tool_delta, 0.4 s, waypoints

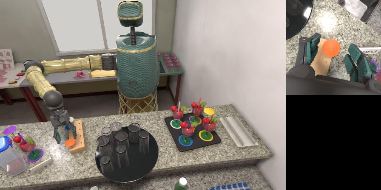R -438 720 561, 13 94 -32, -93 0 -37, 70. Base. Camera 1954, -2 61 79, 100 2 0

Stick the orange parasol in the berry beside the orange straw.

R484498542 B500500500
